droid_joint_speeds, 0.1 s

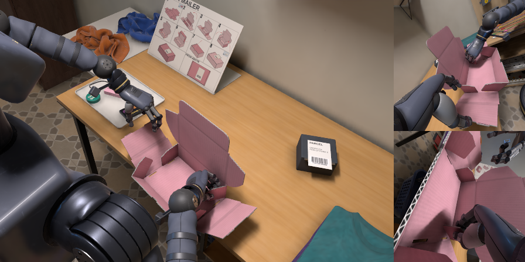R joints -5 23 -28 117 -7 -52 -23, 470 -166 823, 51 -41 -76, 63 78 1, 0, tips 16 38 124, 21 50 124, 4 49 124, -12 50 120, -28 49 109. L joints 93 46 -123 95 -38 28 118, 503 124 921, -7 -17 -98, -29 94 -15, 73, tips 15 -3 125, 23 -90 125, 6 -91 125, -10 -40 66, -22 -39 60. Torso joints 752. Base. Camera -72 -449 1752, 58 37 -73, 57 -82 4

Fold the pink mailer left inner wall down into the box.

[-0.01, 0.01, 0.01, 0.01, 0.01, 0.01, 0.00, 1.00, 0.000, 0.000, 0.000, 0.000, 0.000, 0.000, 0.000, 0.000, 0.000, 0.000, 0.000, 0.000, 0.000, 0.000, 0.000, -0.21, 0.49, 0.13, 0.06, 0.26, -0.07, -0.08, 0.24, 0.000, 0.000, 0.000, 0.000, 0.000, 0.000, 0.000, 0.000, 0.000, 0.000, 0.000, 0.000, 0.000, 0.000, 0.000, 0.000, 0.000, 0.000, 0.00]
